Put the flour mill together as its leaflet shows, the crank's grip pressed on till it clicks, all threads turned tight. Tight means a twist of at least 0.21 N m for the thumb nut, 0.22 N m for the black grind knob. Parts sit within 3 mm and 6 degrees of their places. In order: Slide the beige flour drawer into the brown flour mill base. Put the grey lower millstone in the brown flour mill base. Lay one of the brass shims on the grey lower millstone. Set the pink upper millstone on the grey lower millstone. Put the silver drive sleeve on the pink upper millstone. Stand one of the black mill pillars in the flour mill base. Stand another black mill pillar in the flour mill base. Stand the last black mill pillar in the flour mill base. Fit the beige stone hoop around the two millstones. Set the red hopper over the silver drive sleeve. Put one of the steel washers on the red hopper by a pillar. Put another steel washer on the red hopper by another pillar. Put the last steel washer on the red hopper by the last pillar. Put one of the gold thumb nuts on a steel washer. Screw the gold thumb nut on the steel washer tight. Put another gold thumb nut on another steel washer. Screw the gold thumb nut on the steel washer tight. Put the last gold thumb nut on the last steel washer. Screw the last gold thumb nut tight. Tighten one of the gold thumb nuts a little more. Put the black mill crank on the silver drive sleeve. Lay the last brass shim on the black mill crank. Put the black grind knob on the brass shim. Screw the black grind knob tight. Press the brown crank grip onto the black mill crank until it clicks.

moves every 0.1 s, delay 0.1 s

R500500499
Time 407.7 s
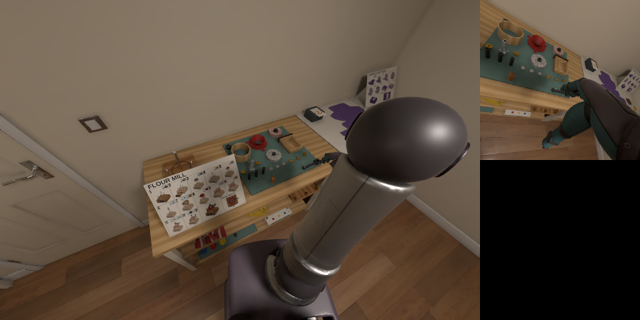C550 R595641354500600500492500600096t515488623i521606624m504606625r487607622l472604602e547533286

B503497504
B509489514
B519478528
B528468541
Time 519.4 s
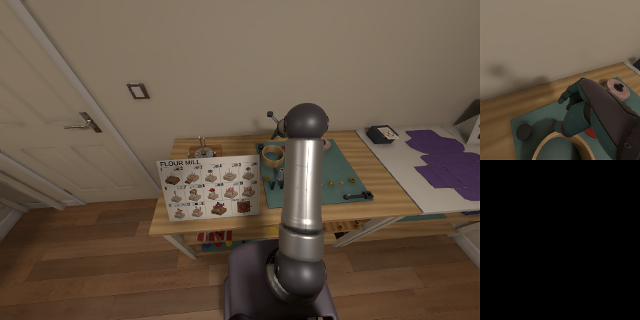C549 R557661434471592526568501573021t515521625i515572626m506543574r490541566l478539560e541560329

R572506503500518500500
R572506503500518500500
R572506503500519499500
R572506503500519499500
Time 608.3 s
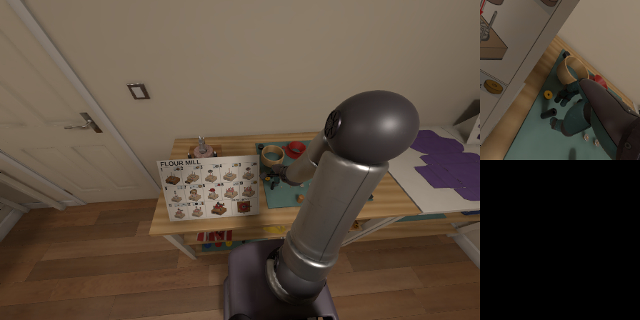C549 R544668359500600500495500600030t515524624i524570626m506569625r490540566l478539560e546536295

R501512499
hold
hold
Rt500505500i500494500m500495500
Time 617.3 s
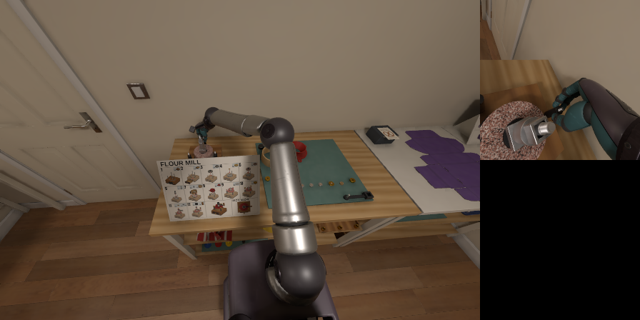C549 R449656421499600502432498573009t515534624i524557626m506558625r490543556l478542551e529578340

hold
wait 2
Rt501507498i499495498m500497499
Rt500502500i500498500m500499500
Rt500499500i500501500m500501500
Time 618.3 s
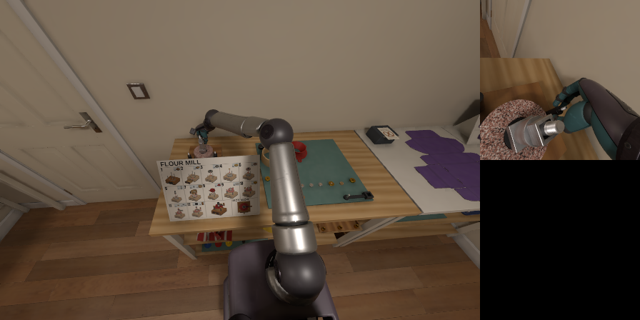C549 R449658421499600502432498573017t514529625i524561626m505562625r490543556l478542551e529579341

Rr500499504l501498506
R501497499i500501500r500499503l501500503
R501493499t501500500r500500502l500500503
R501487499l500500502
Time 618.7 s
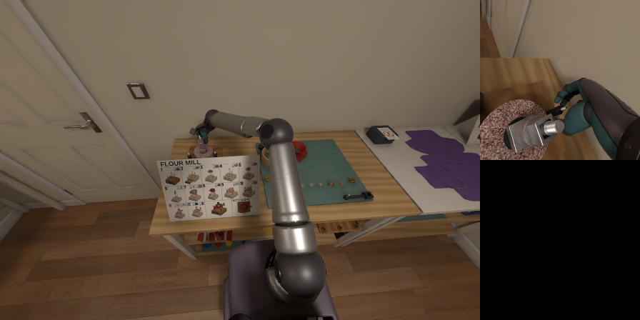C549 R449658421499600502432498573028t514525625i524568625m506568626r490541561l479540556e529579341

R502485499r500500502
R502485499r500500502
Rl500500501
Rr500500502
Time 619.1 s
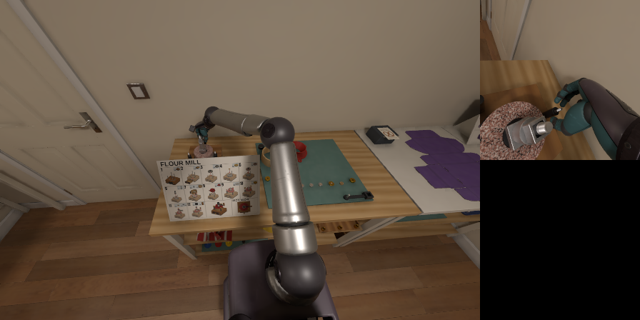C549 R449653421499600502432498573028t515525624i524568625m506568626r490541564l478540558e529577340

R501497498
hold
Rr500499501l501499501
R501499499
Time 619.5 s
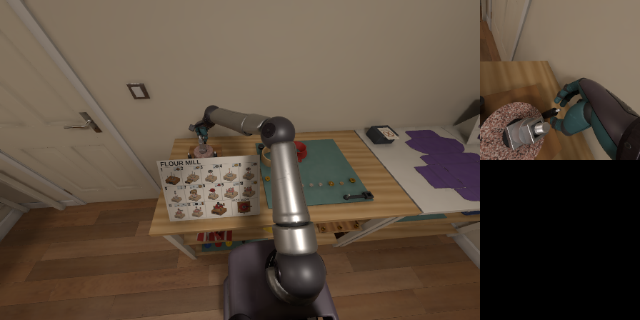C549 R449653421499600502432498573028t515525624i524568625m506568626r490540566l479539560e529577339

Rt500499500i500502501
Rt500491502i500511503m500506501r500499505l500500501
Rt500478502i499524502m499518502r499501525l501498514
Rt500468499i497528499m498530500r497527550l499510538
Rt500471497i497526497m498531499r496554551l495541547
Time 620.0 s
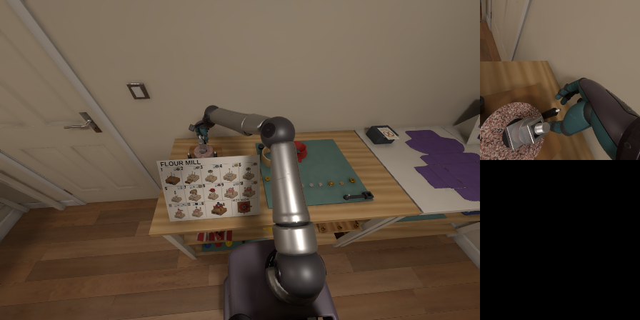C549 R449653421499600502432498573056t515512627i524585628m506580627r490538581l480537568e529577340

Ri498516497m498521498r498564529l491561530
Rr500538508l494553507
Rr501518498l498527495
Rr500508499l501510496
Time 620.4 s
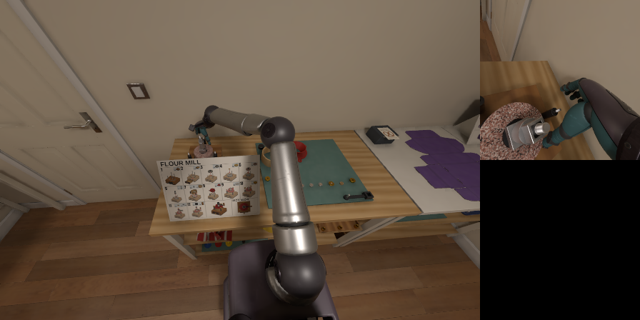C549 R449653421499600502432498573096t515488623i521605625m504606626r487600623l472596606e529577340

R508499503499501501500t500516502i500489501m500489500r500492499l501491504
R519500510498504502500i500488501r500490499l500491504
R534502519497508503500t500514501i500488500m500489500l500490504
R547504527496512504500t500509499i500491499m500489499r500490499l500489501
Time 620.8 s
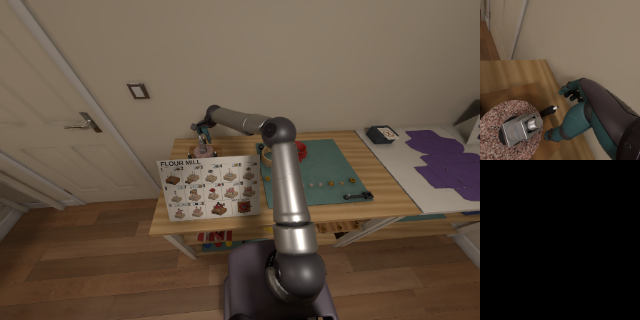C550 R446652423498600501433498574078t515502625i521593626m504596626r488594622l472592608e525576341

R556506531495515505500t500509499i500490499m500489499r500488500l500487501
R561507531495516505500t500511500i500489500m500488500r500488500l500488500
R564507527495516506500t500512500i500487500m500488500r500488500l500489500
R567507521495516506500t500511500i500488500m500488500r500488500l500490500e535508502
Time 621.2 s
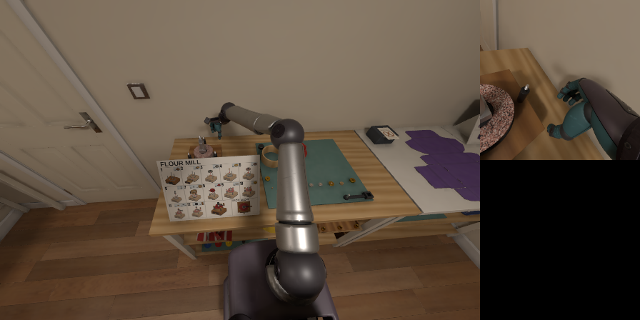C549 R469655433493600496446499584054t515513624i521581625m504583625r488581621l472578609e537580342

R569508513495517507500t500509500i500488500m500488500r500488500l500496500e539503498
R570508504496517507500t500509500i500495500m500489500r500495500l500497500e542496493
R569507497496517507500t500503500i500495500m500495500r500495500l500498500e543491488
R570507491497517507500t500504500m500497500
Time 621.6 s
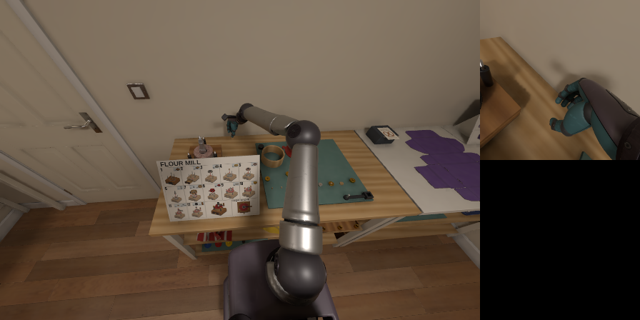C549 R491658437484598493463501593029t515525625i521569625m504568625r488570621l472570609e549581341

R569507488497517508500t500502499
R569508486497517508500t500507498i500496499m500498499
R569508485497517508500t500503500i500499500m500499500
R569508485497517508500t500506499i500497500m500498500
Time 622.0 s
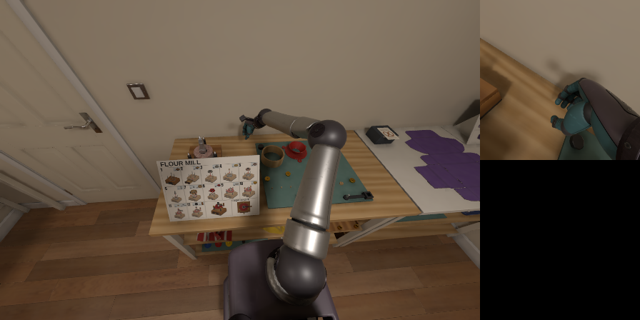C549 R512661434474596494481502598021t515529623i521565625m504566625r488567621l472569609e563577336

R569508485497517508500t501510498i500495499m500497500
R568508485497517508500t500497500i500501500m500501500
R567508486497516507500t500494501m500501500
R564507486497516507500
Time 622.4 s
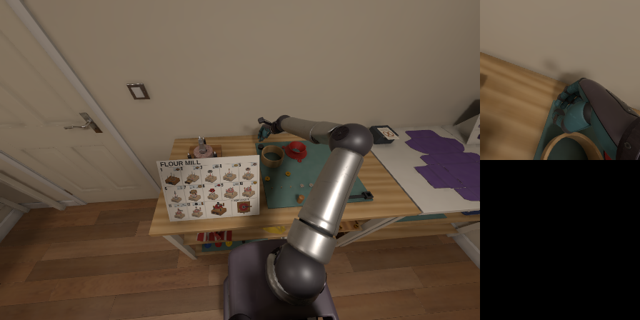C549 R534663429464593496500504600016t516533623i521563625m504565625r488567621l472569609e576574329

R556507488497514506500
R544505490498511505500
R529503492499507503500
R515501495
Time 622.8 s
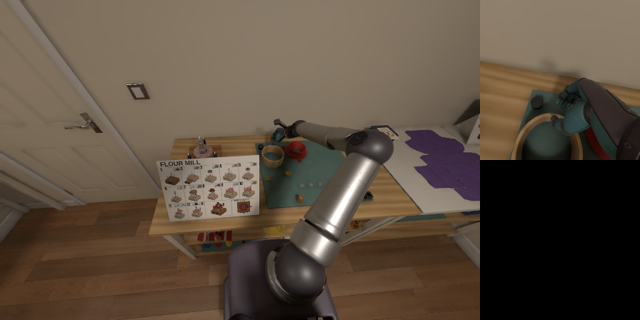C549 R551666426458591500515508599023t515528624i521566625m504566625r488567621l472569609e585575323

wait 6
R499500499
hold
hold
R499505499e502506502
